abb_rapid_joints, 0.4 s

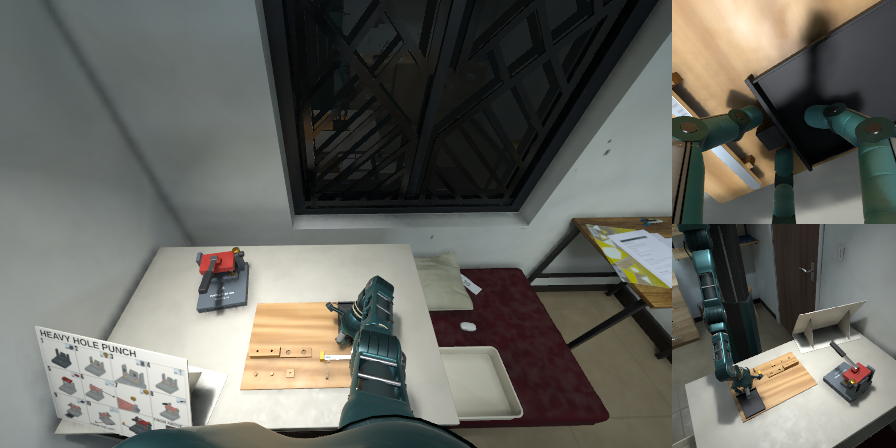R joints -22 33 34 28 -96 43, 425 195 27, 0 0 -100, 91 -42 0, 43, tips 0 -30 152, 26 15 152, -26 15 153. Torso joints 825. Base. Head 34 46. Camera 97 45 922, 58 39 -71, 56 -83 0
MoveAbsJ [-21.9,32.8,34.4,28.3,-96.3,42.7], vmax, fine, tool0;
g_MoveTo 43.5;
Set_thumb [0.0,-30.0,152.2];
Set_index [25.9,14.9,152.5];
Set_middle [-26.2,15.1,152.6];
Set_torso [825.2];
Set_base [0.0,0.0,0.0];
Set_head [34.1,45.5];

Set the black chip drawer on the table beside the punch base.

MoveAbsJ [-21.9,32.8,34.3,28.3,-96.2,42.7], vmax, fine, tool0;
g_MoveTo 27.2;
Set_thumb [0.0,-22.7,152.2];
Set_index [18.3,10.5,152.5];
Set_middle [-17.6,10.0,152.7];
